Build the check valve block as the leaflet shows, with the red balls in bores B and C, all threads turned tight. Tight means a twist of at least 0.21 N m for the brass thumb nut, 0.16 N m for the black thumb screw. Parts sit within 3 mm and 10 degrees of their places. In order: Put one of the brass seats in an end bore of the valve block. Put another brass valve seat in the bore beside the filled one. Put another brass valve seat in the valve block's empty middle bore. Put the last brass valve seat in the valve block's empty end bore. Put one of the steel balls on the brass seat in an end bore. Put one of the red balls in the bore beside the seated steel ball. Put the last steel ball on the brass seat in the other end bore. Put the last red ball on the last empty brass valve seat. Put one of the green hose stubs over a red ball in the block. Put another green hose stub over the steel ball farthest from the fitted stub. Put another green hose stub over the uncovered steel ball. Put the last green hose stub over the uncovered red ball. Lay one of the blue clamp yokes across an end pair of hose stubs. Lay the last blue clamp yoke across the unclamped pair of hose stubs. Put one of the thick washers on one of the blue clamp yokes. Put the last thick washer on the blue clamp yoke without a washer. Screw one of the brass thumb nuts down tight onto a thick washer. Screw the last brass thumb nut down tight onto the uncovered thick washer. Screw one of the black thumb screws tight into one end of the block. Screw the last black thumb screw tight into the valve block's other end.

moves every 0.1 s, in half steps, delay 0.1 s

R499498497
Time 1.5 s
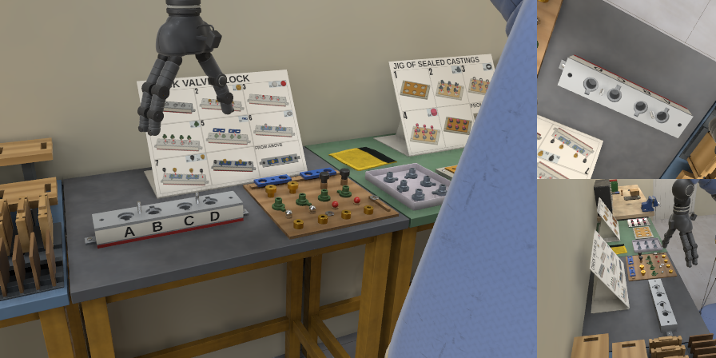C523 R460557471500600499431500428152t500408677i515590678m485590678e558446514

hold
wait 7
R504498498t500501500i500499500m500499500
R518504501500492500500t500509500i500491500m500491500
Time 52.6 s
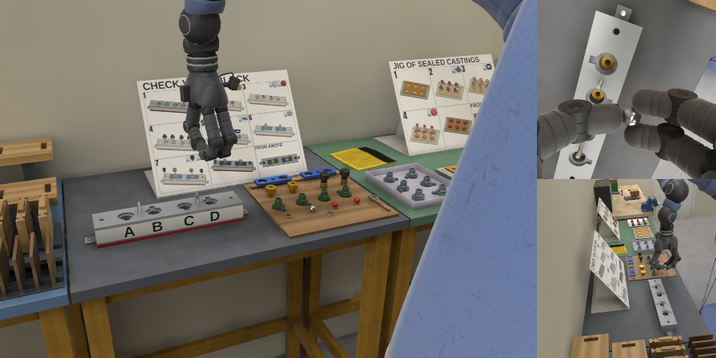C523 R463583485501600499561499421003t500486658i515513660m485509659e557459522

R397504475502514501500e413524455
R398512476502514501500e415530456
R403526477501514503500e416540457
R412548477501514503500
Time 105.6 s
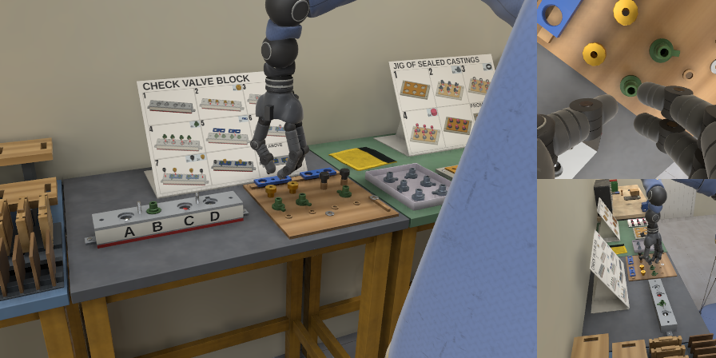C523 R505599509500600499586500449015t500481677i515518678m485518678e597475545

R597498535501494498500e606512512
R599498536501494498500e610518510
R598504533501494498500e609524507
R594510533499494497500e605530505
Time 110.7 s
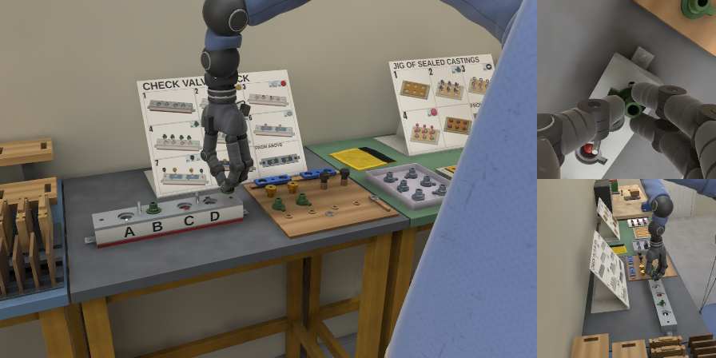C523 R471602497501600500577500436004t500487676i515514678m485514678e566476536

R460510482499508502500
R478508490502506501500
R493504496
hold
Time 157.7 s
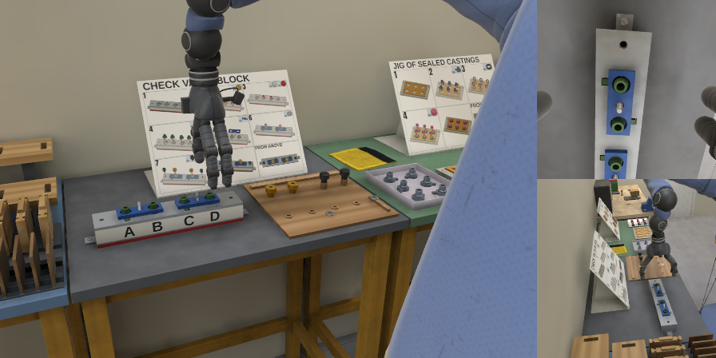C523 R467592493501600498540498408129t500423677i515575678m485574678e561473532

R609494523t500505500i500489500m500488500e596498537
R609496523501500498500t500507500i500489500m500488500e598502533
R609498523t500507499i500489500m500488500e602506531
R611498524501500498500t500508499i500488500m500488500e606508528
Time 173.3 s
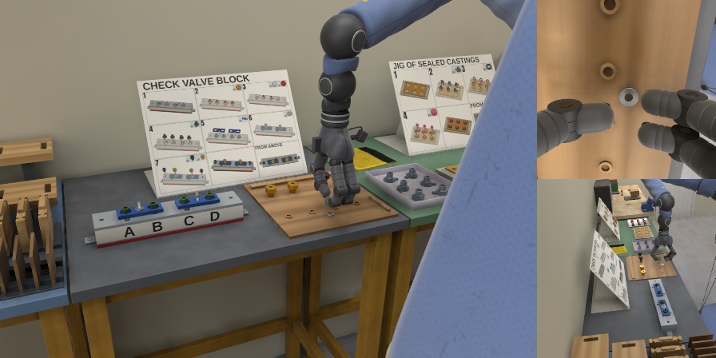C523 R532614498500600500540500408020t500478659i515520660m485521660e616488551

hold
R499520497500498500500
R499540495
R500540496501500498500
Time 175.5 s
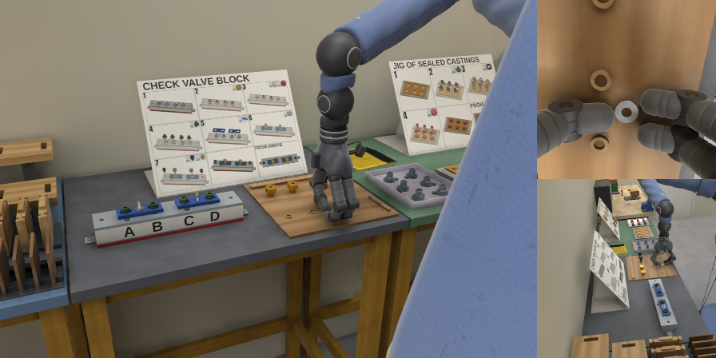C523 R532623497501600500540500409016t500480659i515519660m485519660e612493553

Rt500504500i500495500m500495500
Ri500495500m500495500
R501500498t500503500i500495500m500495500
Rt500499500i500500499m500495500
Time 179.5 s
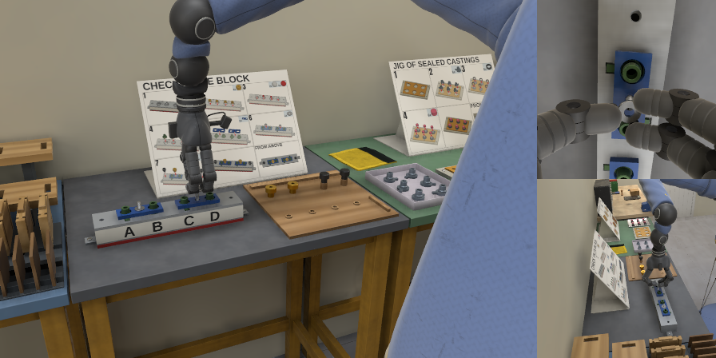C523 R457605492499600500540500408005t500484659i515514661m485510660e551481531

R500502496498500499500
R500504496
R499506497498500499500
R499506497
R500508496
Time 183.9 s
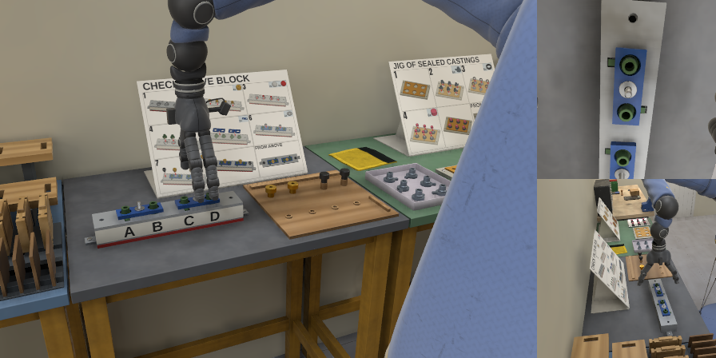C523 R457597491500600500540500408152t500409677i515588678m485589678e553476530

R532470521500486500500t500510499i500490499m500490499
R556478539500486500500t500508499i500490499m500490499
R577486555500488500500t500507500i500490500m500489500e580490534
R586492563500488500500t500506500i500489500m500488500e590492536
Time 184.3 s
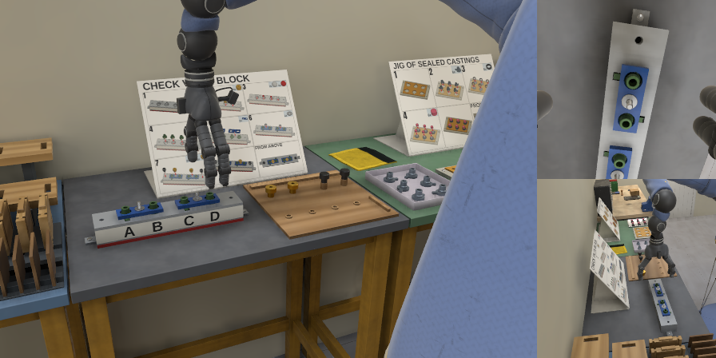C523 R463592496500600500548500412128t500423677i515573678m485573678e561473532

R589498562501486498500t500507500i500488500m500487500
R590504563501486498500t500507500i500489500m500488500
R587516561501486498500t500508500i500488500m500488500
R582532558501488498500t500508500i500488500m500488500e582522531
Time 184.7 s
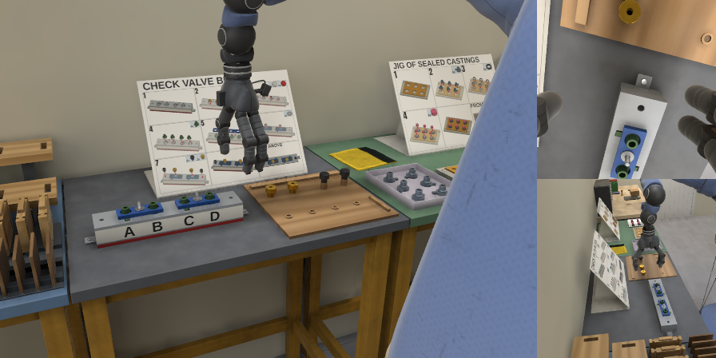C523 R482592510500600500557500418105t500432677i515560678m485558678e581472540

R562546545501488498500t500509500i500488500m500488500e556526523
R543554529501486498500t500509500i500488500m500488500e535530520
R522550515501486498500t500510500i500488500m500488500e512530516
R509538505500488500500t500510500i500488500m500488500e501524510
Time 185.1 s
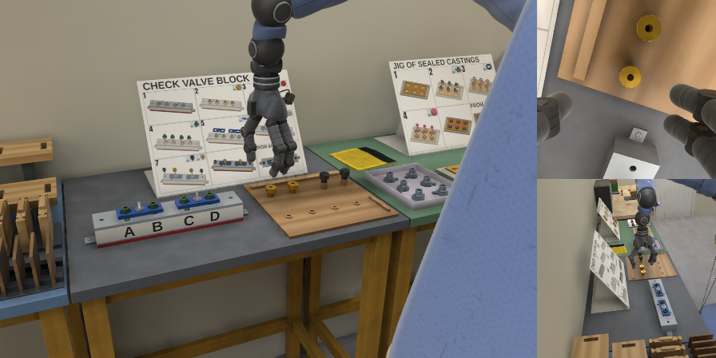C523 R496601520500600500565500424081t500442677i515546678m485544678e594477545

R501518498500492500500t500511500i500488500m500488500
Rt500511500i500488500m500488500
Rt500512500i500495500m500495500
Rt500512500i500494500m500495500
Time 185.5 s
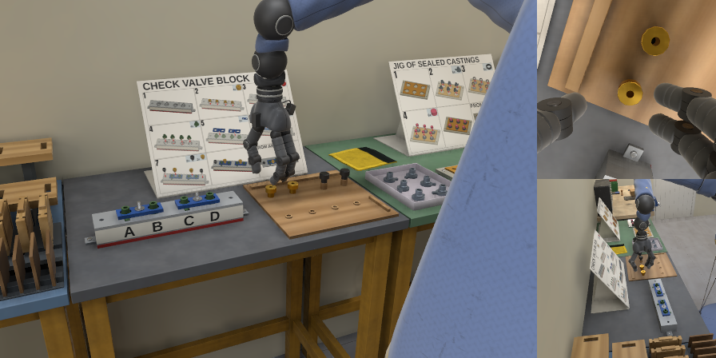C523 R497607521500600500569500428054t500454677i515532678m485530678e594480546

Rt500513500
Rt500501500i500498500m500499500
Rt500503499i500495499m500496499
Rt500505500i500499500m500499500
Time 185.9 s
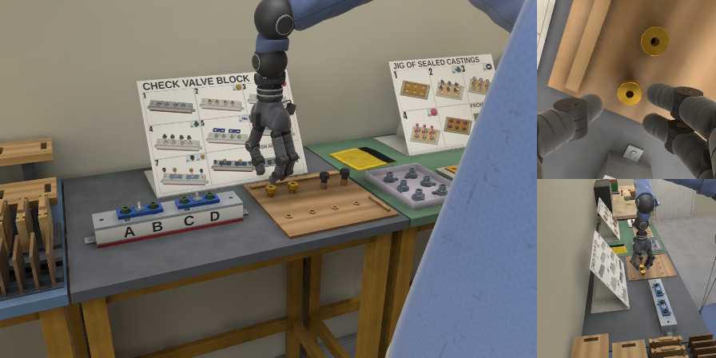C523 R497607521500600500569500428037t500466677i515527678m485526678e594480546

Rt500506499i500498500m500498500
Rt500506498i500498499m500498499
Rt500502500i500501500m500501500
R499500497i500501500
R502518497t500500501
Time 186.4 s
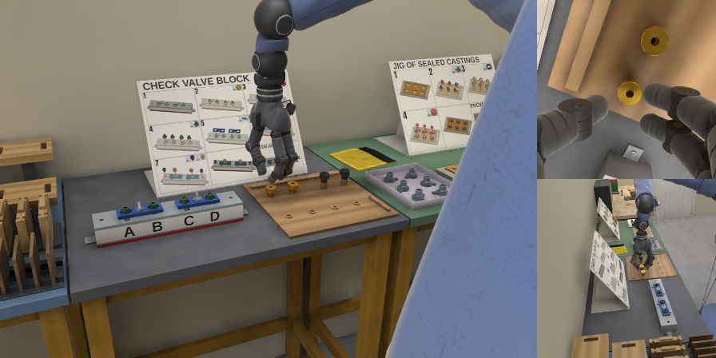C523 R497607521500600500569500428028t500473676i515524677m485524677e594480546

R502538497
R502544497
R501532498t500502500i500498500m500498500
R501516498502500501500t500505500i500496500m500496500
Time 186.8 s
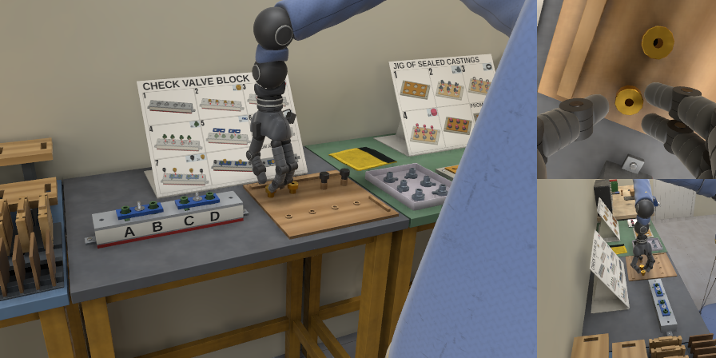C523 R497614521500600499569499428030t500473676i515525678m485525678e592485548

hold
R500498496t500505500i500496500m500496500
Rt500505500i500496500m500496500
Ri500496500m500496500
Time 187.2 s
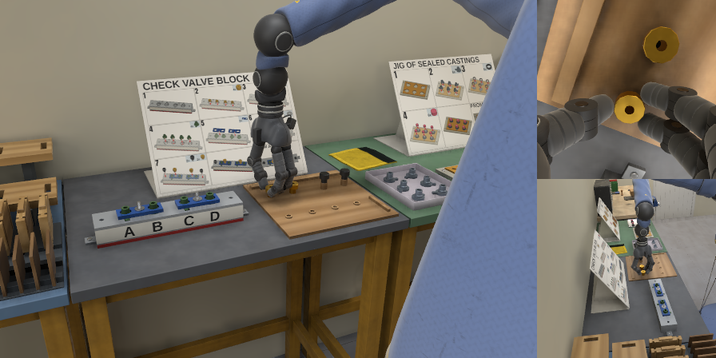C523 R498616521500600500569500428021t500478676i515521678m485521678e592485548

Rt500501500i500499500m500501500
Rt500503498i500498499m500499499
Rt500505498i500497499m500498499
hold
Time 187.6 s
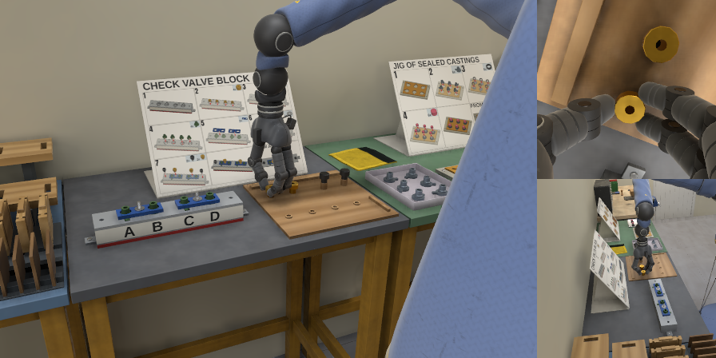C523 R498616521500600500569500428018t500479677i515520678m485520678e592485548

Ri500495498m500496499
hold
hold
Ri500496499
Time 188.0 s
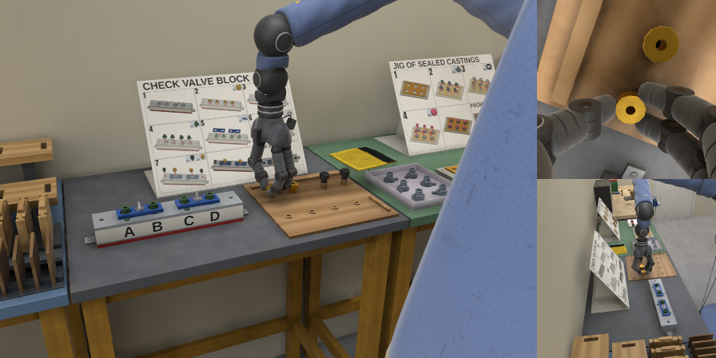C523 R498616521500600500569500428016t500480676i515519678m485519677e592486548

Rt500505498
hold
hold
R499484497t500503499i500497499m500498500
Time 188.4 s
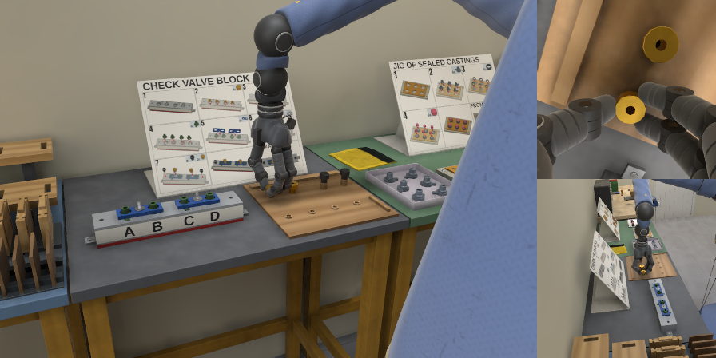C523 R498616521500600500569500428016t500481676i515519678m485519677e592486548

R499470497500496500500
R494452494500472500500e502470489
R488440489501446498500e494456483
R470430476501432498500e477448475
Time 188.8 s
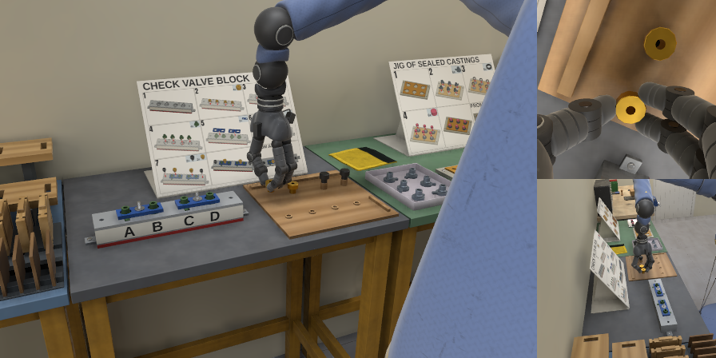C523 R497611521500600500575500433016t500480676i515520678m485519678e593482547

R453430466501428498500t500504499i500496499m500497499e460450470
R434444458501428498500m500496499e438460467
R425462450500430500500i500495499e428470465
R420478447498430499500t500505499e418474462
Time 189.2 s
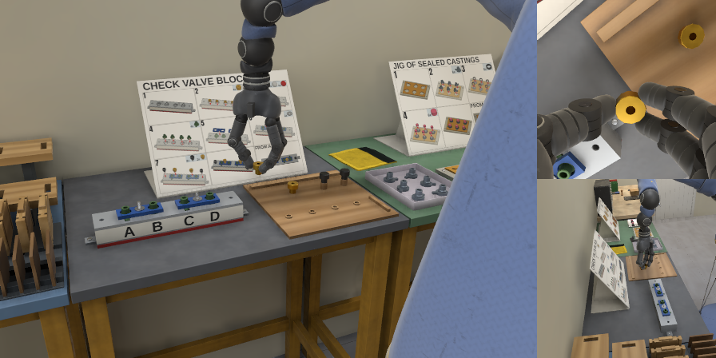C523 R488598515500600501598500479016t500480676i515520678m485519678e585471540

R418486446500430500500e415478458
R419494444500430500500t500506498
R419496444500430500500
R419496444500430500500
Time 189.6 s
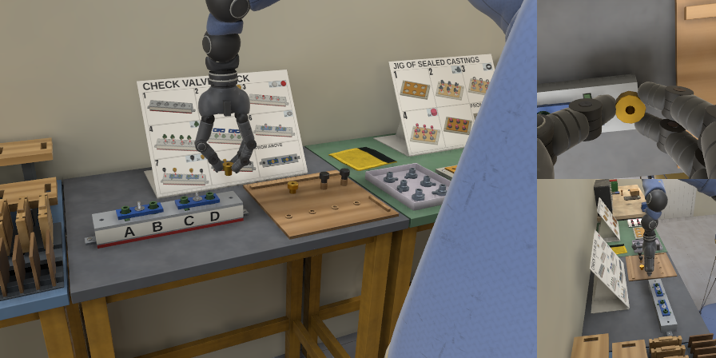C523 R471595504501600501595499530016t500480677i515519678m485519678e567465531

R416498445499430502500
R418498446499430502500e421490445
R419498444500430500500
R417498443500430500500
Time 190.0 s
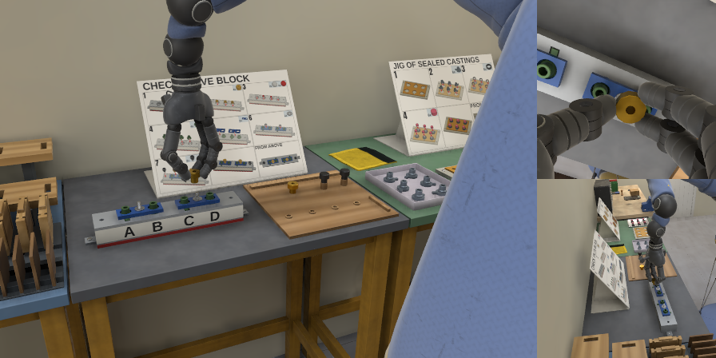C523 R453595493501600500568499573016t500481676i515519678m485519678e549463520

R421500445499430502500
R428502452499430502500
R439502458501430503500
R453506469501430503500
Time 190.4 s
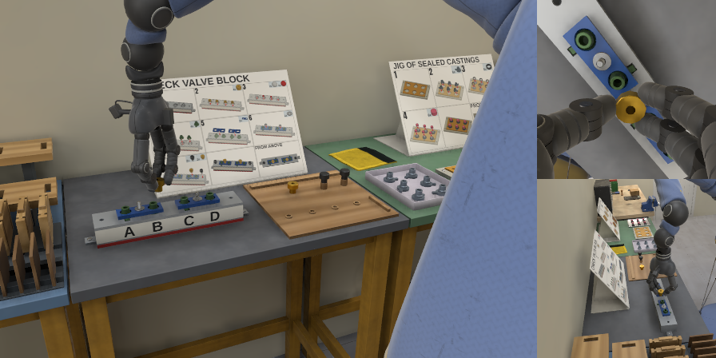C523 R436596482501600500522500598016t500481676i515519678m485519678e533461506

R467508477500436500500
R485508487500460500500
R494504494
hold
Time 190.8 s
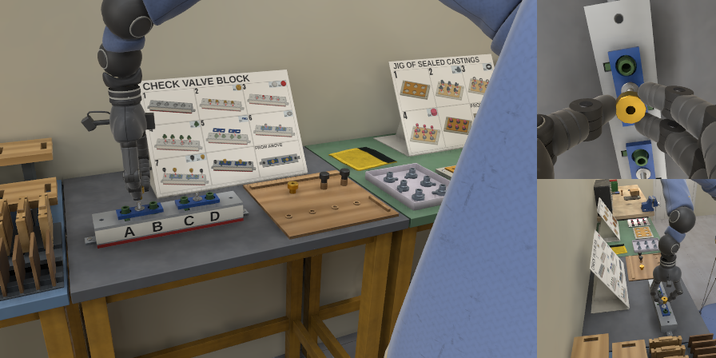C523 R429598478501600500479500598016t500481676i515519678m485519678e526460497

hold
hold
hold
hold
hold
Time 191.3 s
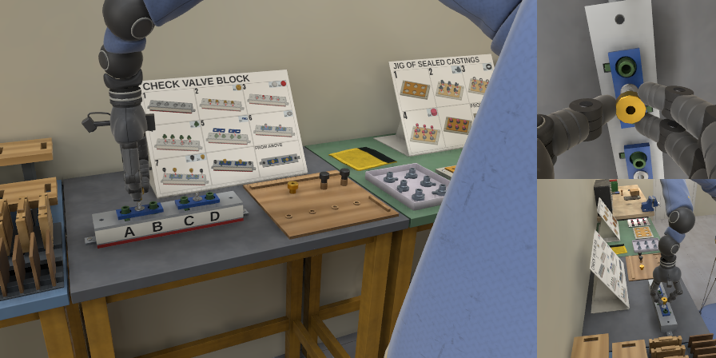C523 R429598478500600500479500598016t500481676i515519678m485519678e526460497

R502500497503498499500
R502502497507498500500
R500502496507500500500
R500502496
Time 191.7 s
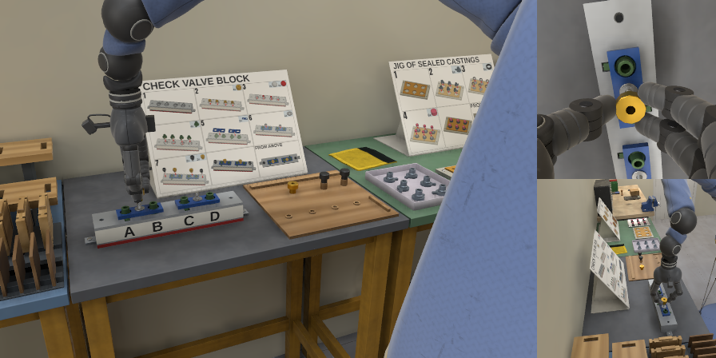C523 R429599478501600503478497598016t500481676i515519678m485519678e525460496

R500506496501500498500e489506491
R501508498
R499508497
R501508498
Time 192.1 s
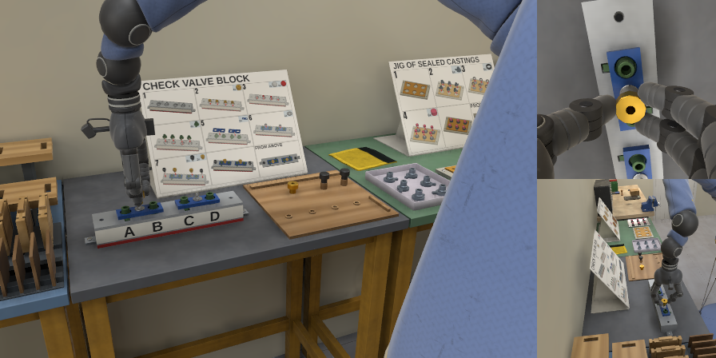C523 R429601478501600504478497598016t500481676i515519678m485519678e523460494

R502510497
R500506496
R499496497t500504499i500494498m500495498
R501496498
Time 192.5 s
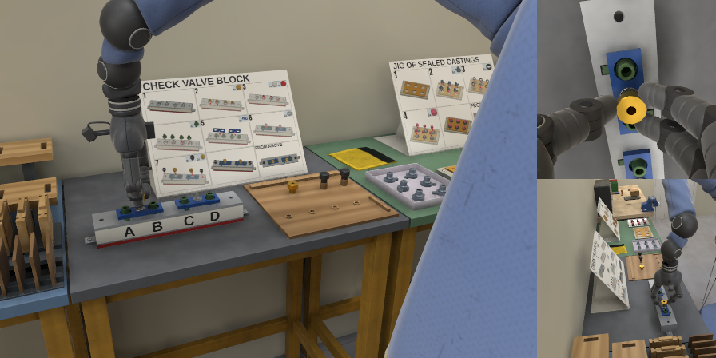C523 R429602478501600504478497598015t500481676i515519678m485519678e523461495

hold
hold
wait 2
R499498497500546500500
R498498496499592502500t500508497i500492497m500494497
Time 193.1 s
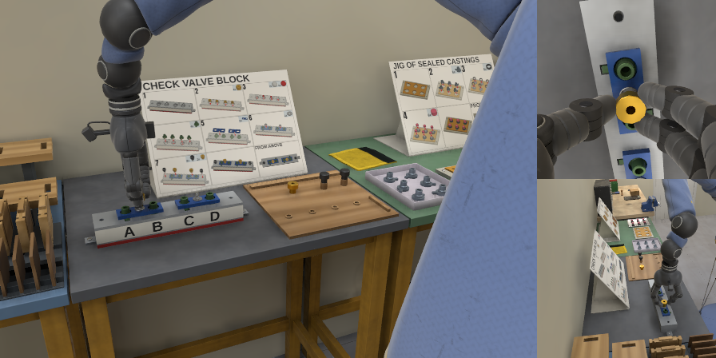C523 R429602478501600504478497598016t500481676i515519678m485519678e523461495

R497498498499610502500t500510496i500490496m500492497
R497498498499608502500
R498498496501608503500m500492497
R499498497501608503500
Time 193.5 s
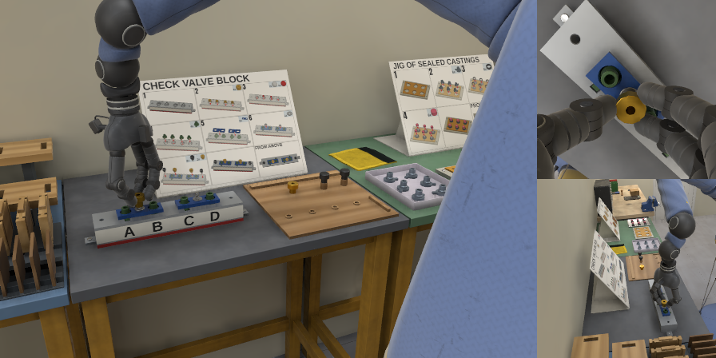C523 R428602478502600501557498582015t500481676i515518678m485518677e524472505

R499498497501606503500e502544529
R501498498499602502500
R502498497501602503500
R502498497502602501500
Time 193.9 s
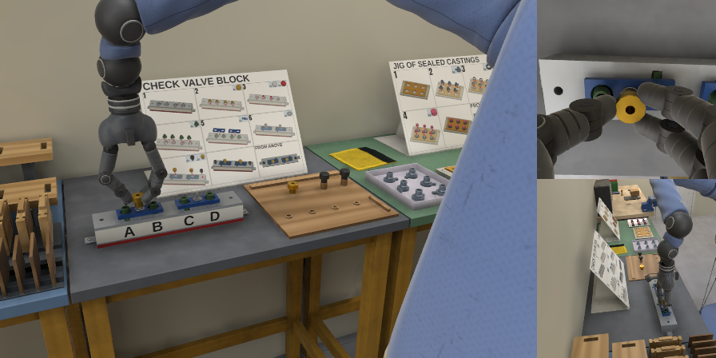C523 R428602478501600500596499528014t500481676i515518678m485518677e525479510

R502498497502604501500e499540518
R501498494502602501500
R503498495502602501500
R503498495499602502500e496534511
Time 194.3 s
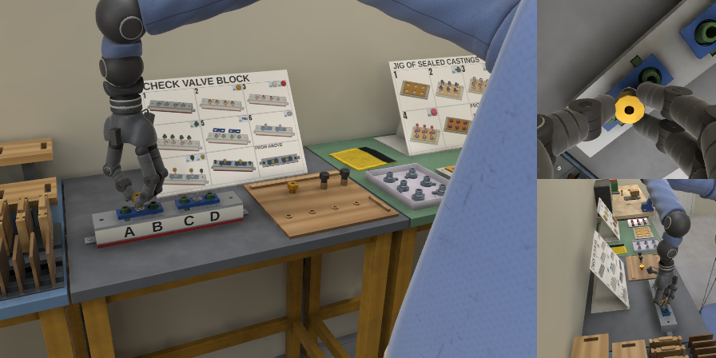C523 R428602479500600500589500455014t500480676i515518677m485517677e526487514

R503498495499602502500i500493498m500495499
R501498494500602500500
R501498494500604500500
R502498492500602500500
